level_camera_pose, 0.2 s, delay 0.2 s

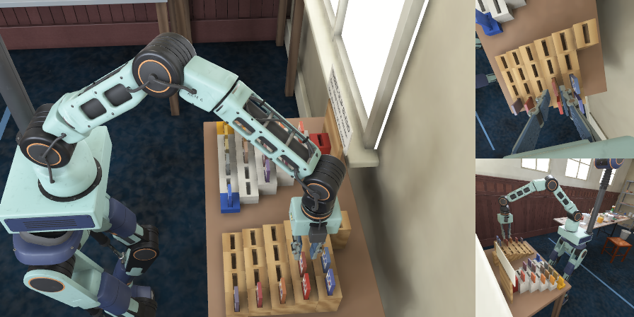R 160 994 538, -1 100 1, 100 1 7, 26. Base. Camera 1153, 0 78 63, 100 0 0
R540748385499600501600501507026 B500500500

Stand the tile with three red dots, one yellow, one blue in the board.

R540751385500600501600500507026
